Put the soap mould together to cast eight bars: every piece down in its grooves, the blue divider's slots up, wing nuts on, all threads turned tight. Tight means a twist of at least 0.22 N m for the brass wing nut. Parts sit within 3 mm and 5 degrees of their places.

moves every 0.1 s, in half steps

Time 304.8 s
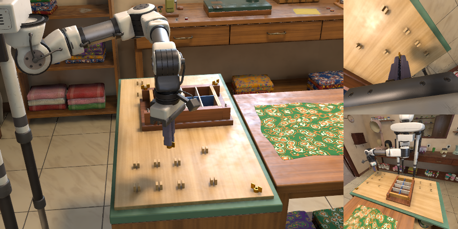C528 R496653504500600500454500411004e476592597

R463500640
R463502640
R463502640
R463502640
R463500638
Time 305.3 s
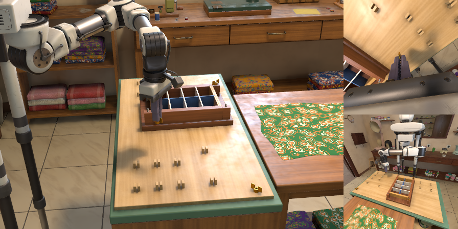C528 R486653543500600500454500411004e455593628

R464500636e376520599
R468504623e381520581
R472508605
R481516574
R487520545
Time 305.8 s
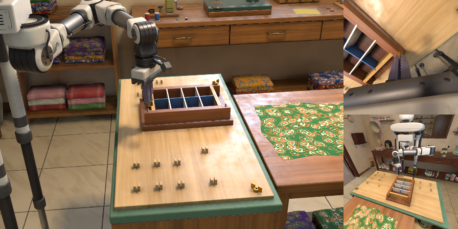C528 R479654570500600500454500411004e427597646

R495514519500500500500
hold
hold
hold
R502504500
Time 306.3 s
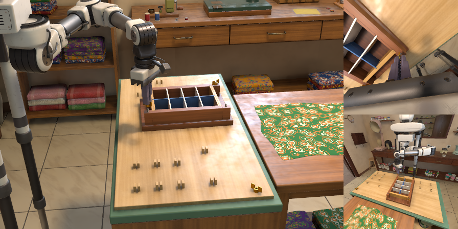C528 R478656574500600500454500411004e425598647

R502508500
R502510500
R500508500
R500508500
R500508500
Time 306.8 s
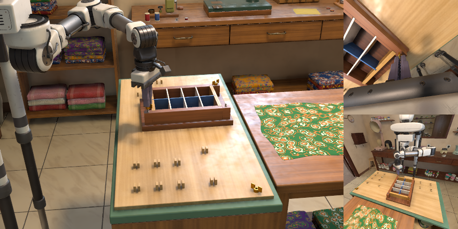C528 R478659574500600500454500411004e425599647

R500508498
R500508498
R500508500
R500508500
R500506500
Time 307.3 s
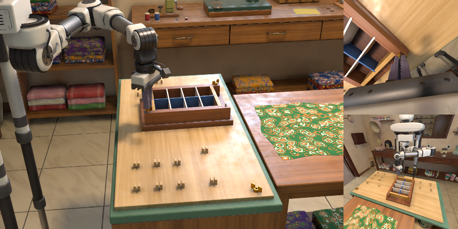C528 R478660574500600500454500411004e425600647

R500500500
hold
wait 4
R500502500500548500500
R500502500500594500500
R500502500500618500500
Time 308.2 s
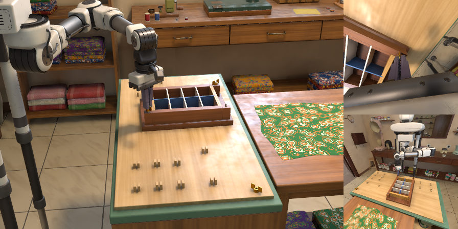C528 R478660574500600500423500436004e425601647

R500502500498620500500
R500502500500622500500
R500502500500622500500e500518502
R500502500500620500500
R500502500500620500500
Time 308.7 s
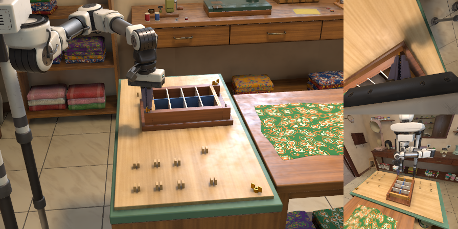C528 R478661574501600500406501535004e425604648

R500502500500620500500
R500502500500612500500
R500502500500574500500
R500502500500532500500
hold
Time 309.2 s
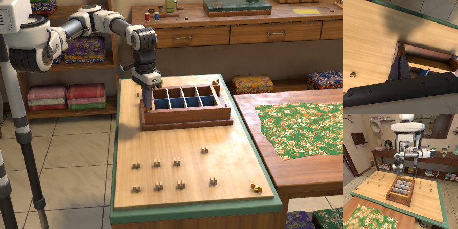C528 R478661574501600500446501584004e425605648

hold
R500502500500498500536
hold
hold
hold
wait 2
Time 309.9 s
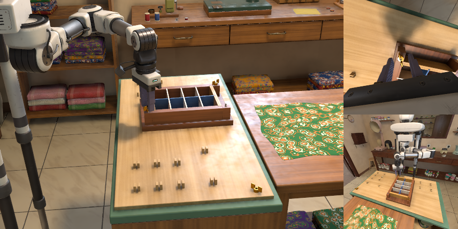C528 R478661574501600500446501584040e425605648

hold
hold
R498500500500498500500
R484498498500488500500
R470498498500476500500e485502504
R468498495500468500500e483504508
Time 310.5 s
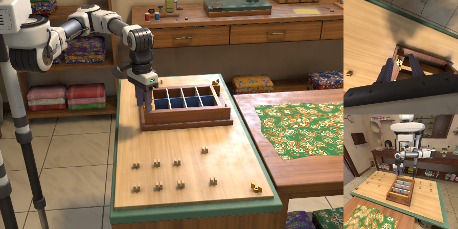C528 R474661573501600500437501578040e424605648

R474500498500468500500
R473500506500468502500
R470500514500468502500
R478500515500466500500
R487500516500468500500
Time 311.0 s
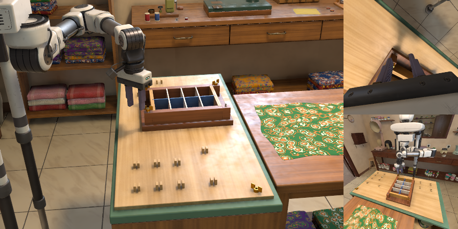C528 R468661575501600500418501557040e417605650

R504500529500468500500
R518500539500468500500
R522500531500466500500
R518500513500466500500
R523502495502468500500
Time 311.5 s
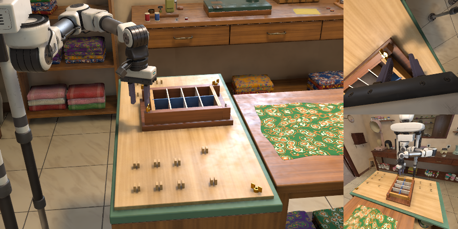C528 R471661581500600499406501534039e413605651

R530500486502468500500
R527502482500468500500
R516502476500468500500
R504500460500468500500
R500498445500468500500
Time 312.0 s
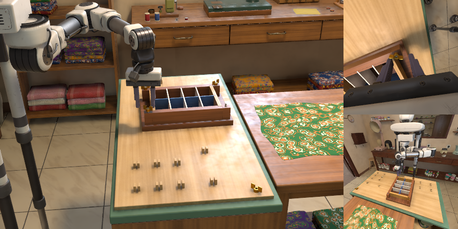C528 R476661575500600500400500503039e422603649

R495500449498468500500
R491500464498468500500
R479500481500468500500
R470500485500468500500e495502503
R471500492500468500500e494504501
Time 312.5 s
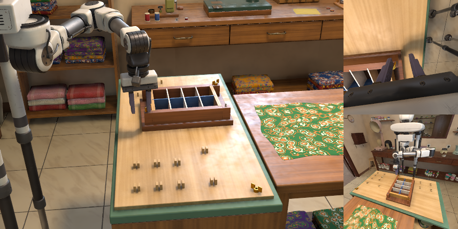C528 R472661567500600500403500475040e428602646

R478500501500468500500
R481500519500468500500
R480502538500468500500
R489500537500468500500
R500500524500466500500
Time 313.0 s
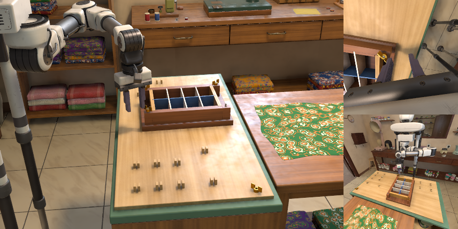C528 R468661573501600500414501449039e420602649

R518500515500466502500
R528502514500468502500
R531500511500468500500
R528500500500468498500
R535500479500468498500
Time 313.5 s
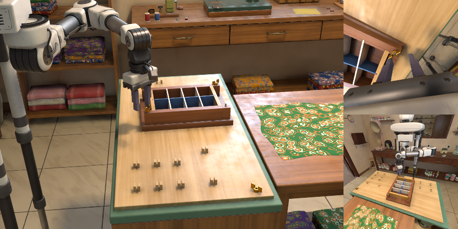C528 R473661575500600499430500428039e421601649

R545500466502470500500
R536500473500480500500
R516500488
hold
hold
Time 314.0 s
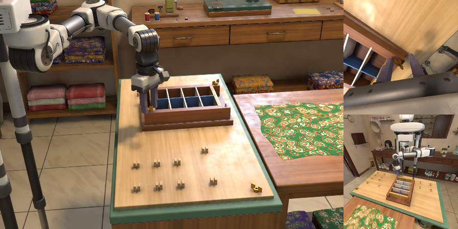C528 R479661570500600499442500419040e429600646

hold
R505502493500488500500
R507500483500474500500
R502500472500468500500
R493500467500468500500
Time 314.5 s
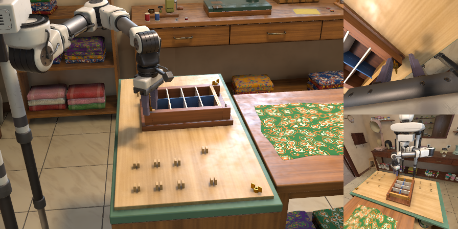C528 R480661567500600500454500411040e432599644

R490500472500468500500
R486500484500468500500
R472500498500468500500
R458502508500468500500e472502514
R464500511500468500500
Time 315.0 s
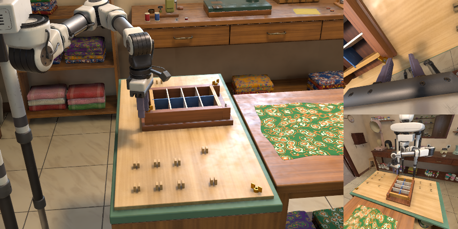C528 R475661564501600500480500402040e432598644

R482500513500466500500
R499500522500466500500
R505502533500468502500
R509500532500468502500
R517500523500468500500
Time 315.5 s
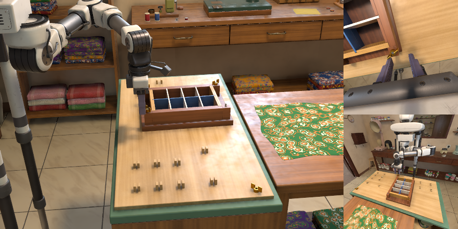C528 R474661570500600499511499401039e426598647

R538500516500466500500
R555502514502466500500
R551502510502468500500
R536500499500470500500
R524498485500468498500
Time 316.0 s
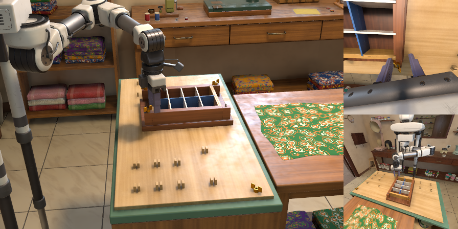C528 R484661572500600500539500408040e430597645

R522500475500468498500
R516500474500468500500
R505500479500468500500
R485500478500468500500e511502494
R468500471500468500500
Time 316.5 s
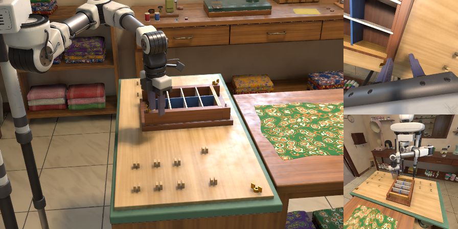C528 R486661567500600500561500421040e436596642

R469500477498468500500
R477500493498468500500
R480500513500466500500
R476500525500466500500
R482500526500468500500
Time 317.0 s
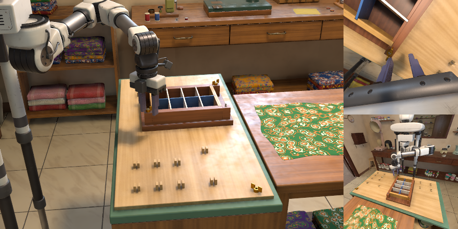C528 R480661566501600500581499442039e432594644

R492500525500470502500
R504500527500480502500
R510502528
R502500525
R491500517
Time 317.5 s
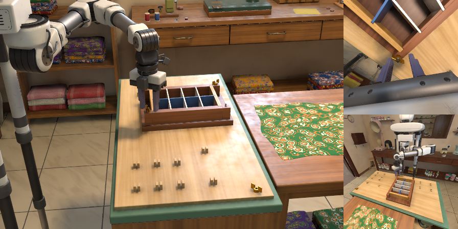C528 R479661573500600499589500454040e426594646

hold
hold
R500500500
R500500500500500500461
hold
hold
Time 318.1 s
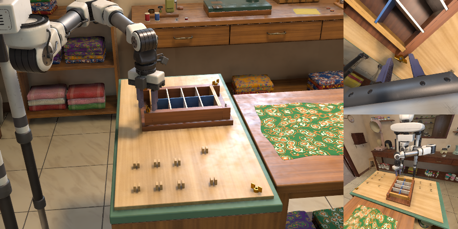C528 R478661574500600499589500454033e425594647

hold
hold
hold
hold
hold
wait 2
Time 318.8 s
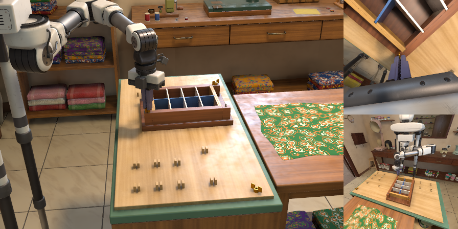C528 R478661574500600499589500454004e425594647

R500500500500544500500
R500500500500588500500
R500500500500610500500
R500500500500612500500e502520502
R500500500500612500500
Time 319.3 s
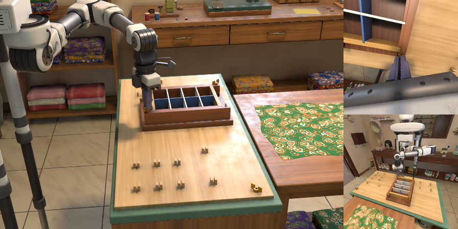C528 R478661574500600500541500409004e425597647

R500500500500612500500
R500500500500614500500
R500500500500610500500
R500500500498592500500
R500500500498572500500
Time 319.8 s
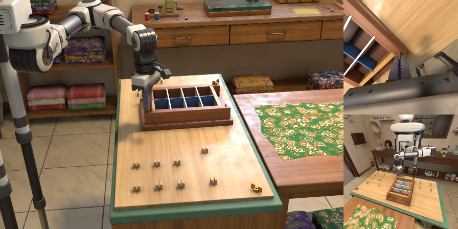C528 R478661574500600500451500413004e425600647

R500500500500556500500
R500500500500544500500
R500500500500526500500
R500500500500512500500
hold
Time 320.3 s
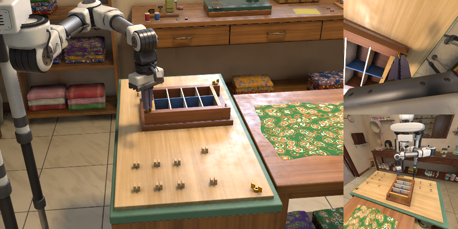C528 R478661574500600500427500431004e425600647

hold
R500500500500502500517
hold
hold
hold
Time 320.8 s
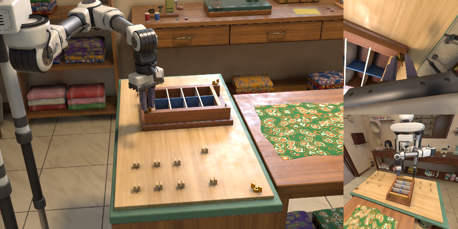C528 R478661574500600500427500432021e425600647

hold
hold
R503482496
R508466489
R532462464e550484477
R556472436500498500500e587488458
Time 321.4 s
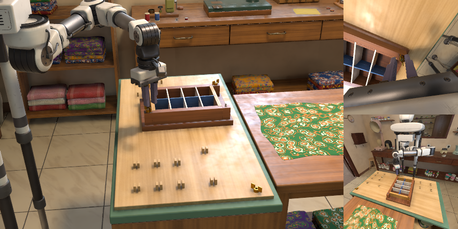C528 R480656571500600500426500432021e429598646

R578486408500496500500e617488434
R588496396e623492419
R593500390500496500500
R595500391
R595502391500496498500
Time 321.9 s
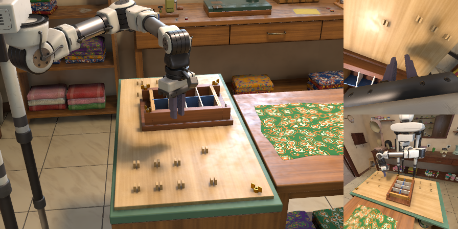C528 R504654543499600500429499430021e458596625

R595502391
R595502389500496498500
R595500391
R595502391500496498500
R595500391
